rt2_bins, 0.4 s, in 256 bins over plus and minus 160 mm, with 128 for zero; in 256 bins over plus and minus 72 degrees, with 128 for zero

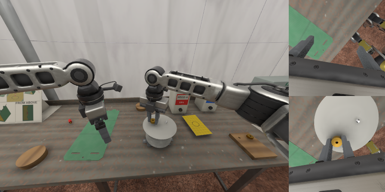R 468 -13 146, 0 0 -100, -41 -91 0, 24. L 381 168 183, 4 -8 -100, -87 -50 0, 110. Base. Camera 131 6 457, 88 5 -48, 6 -100 0

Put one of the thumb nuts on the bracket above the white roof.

0 128 128 128 128 128 41 164 128 128 128 128 128 128 0 128 128 128
